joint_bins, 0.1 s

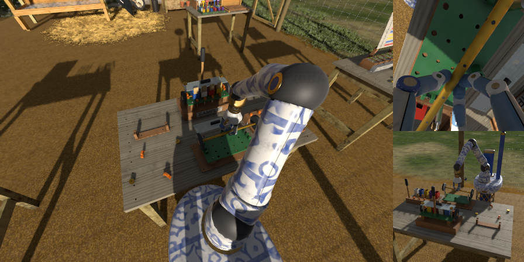R joints 58 27 33 110 -19 47 -14, 431 -221 169, 2 1 -100, 100 -2 2, 6, tips 0 -20 147, 6 4 145, -4 4 145. Torso joints 584. Base. Camera 12 122 784, 60 -23 -77, -36 -93 0

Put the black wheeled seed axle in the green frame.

126 132 124 130 124 123 130 21 128 128 128 128 128 128 128 128 128 128 128 128 128
